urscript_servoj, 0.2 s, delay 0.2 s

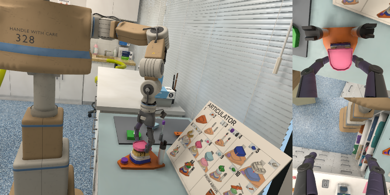R joints 143 28 -98 117 -84 49 89, 285 -197 424, 0 0 -100, 0 100 0, 126, tips 0 -74 146, 0 74 147. L joints 93 41 -123 78 -59 7 -40, 430 390 81, 2 0 -100, 98 21 2, 55, tips 0 34 146, 0 -37 146. Torso joints 674. Base. Camera 1106 102 509, -88 36 -30, 33 93 15
servoj([2.4897, 0.4897, -1.7130, 2.0479, -1.4637, 0.8513, 1.5470]) # right
rq_move(0) # right
set_thumb([0.000, -0.074, 0.146]) # right
set_index([0.000, 0.074, 0.147]) # right
servoj([1.6182, 0.7236, -2.1452, 1.3618, -1.0266, 0.1298, -0.6917]) # left
rq_move(144) # left
set_thumb([0.000, 0.034, 0.146]) # left
set_index([0.000, -0.037, 0.146]) # left
set_torso([0.674])
set_base([0.000, 0.000, 0.0000])

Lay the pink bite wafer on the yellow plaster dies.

servoj([2.4895, 0.4895, -1.7135, 2.0471, -1.4638, 0.8510, 1.5461]) # right
servoj([1.5948, 0.6938, -2.1528, 1.3002, -1.0199, 0.1664, -0.7215]) # left
rq_move(174) # left
set_thumb([0.000, 0.023, 0.144]) # left
set_index([0.000, -0.019, 0.143]) # left
